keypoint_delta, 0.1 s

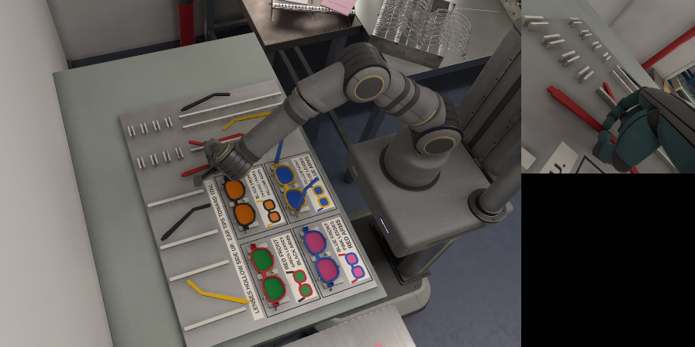R -29 1068 676, -1 100 6, -34 -6 94, 0, tips 14 29 90, 16 46 92, 5 36 55. Base. Camera 1088, 7 85 52, 100 -9 0

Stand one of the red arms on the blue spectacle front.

R499482500t501507497i501494497m500500499 B500500500
